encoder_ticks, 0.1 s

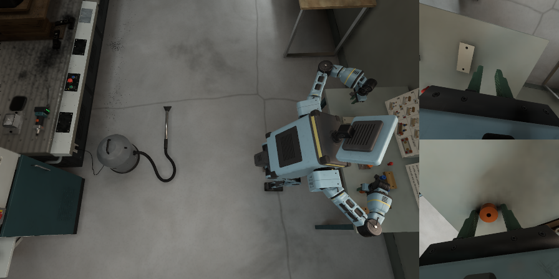R joints 125 61 -104 121 87 -80 -15, 436 -283 14, 0 0 -100, 97 -26 0, 50. L joints 141 71 -95 114 -78 100 44, 442 368 168, 0 0 -100, 1 100 0, 27. Torso joints 359. Base. Camera -640 -495 1793, -1 35 -94, 100 -4 -2
3471,2744,862,3425,3034,1136,1877,50,3651,2850,967,3342,1158,3188,2545,27,359,0,0,2048

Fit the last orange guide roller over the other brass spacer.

3471,2744,863,3425,3035,1135,1877,10,3651,2850,967,3342,1158,3189,2545,27,359,0,0,2048
